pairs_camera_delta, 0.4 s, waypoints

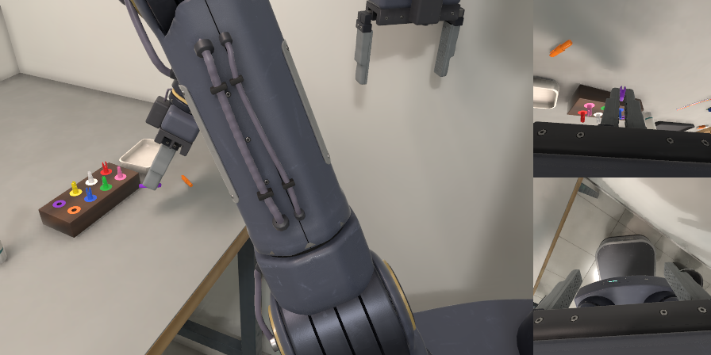R 190 -151 706, 0 83 56, 97 -13 18, 110. L -166 1 737, -48 82 32, 5 39 -92, 7. Camera 474, 0 -83 -57

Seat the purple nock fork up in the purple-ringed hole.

R: position x=+0 y=+0 z=+0 rotation rx=+0.1 ry=+0.0 rz=+0.0 | L: position x=-22 y=-7 z=-12 rotation rx=-14.5 ry=+29.7 rz=+19.5 grip=-6
